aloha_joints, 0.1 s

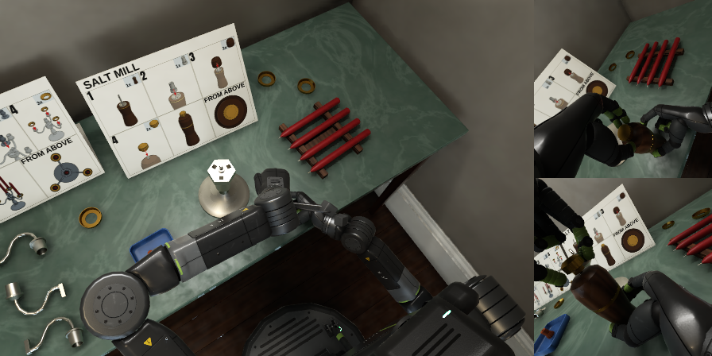R joints -5 10 -12 124 -151 41 -122, 437 -54 61, 32 88 -34, 94 -34 0, 38, tips 15 20 124, 23 72 125, 6 74 125, -10 43 56, -22 42 51. L joints 107 20 -98 111 67 -65 69, 435 -52 175, 0 0 -100, -86 52 0, 30, tips 15 -24 124, 24 -69 126, 6 -69 125, -10 -40 66, -21 -40 58. Torso joints 276. Base. Camera 170 187 1055, 33 -25 -91, -50 -86 6
[1.863, 0.343, -1.709, 1.937, 1.163, -1.143, 1.196, 0.31, 0.015, -0.024, 0.124, 0.024, -0.069, 0.126, 0.006, -0.069, 0.125, -0.010, -0.040, 0.066, -0.021, -0.040, 0.058, -0.085, 0.183, -0.217, 2.159, -2.628, 0.720, -2.121, 0.39, 0.015, 0.020, 0.124, 0.023, 0.072, 0.125, 0.006, 0.074, 0.125, -0.010, 0.043, 0.056, -0.022, 0.042, 0.051, 0.276, 0.000, 0.000, 0.000]

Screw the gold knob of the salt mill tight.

[1.906, 0.189, -1.722, 1.895, 1.157, -1.464, 1.723, 0.31, 0.015, -0.024, 0.125, 0.024, -0.070, 0.126, 0.006, -0.069, 0.125, -0.010, -0.041, 0.065, -0.021, -0.040, 0.059, -0.082, 0.181, -0.215, 2.167, -2.631, 0.729, -2.117, 0.24, 0.019, 0.056, 0.112, 0.021, 0.053, 0.119, 0.006, 0.059, 0.121, -0.011, 0.042, 0.056, -0.022, 0.042, 0.051, 0.274, 0.000, 0.000, 0.000]
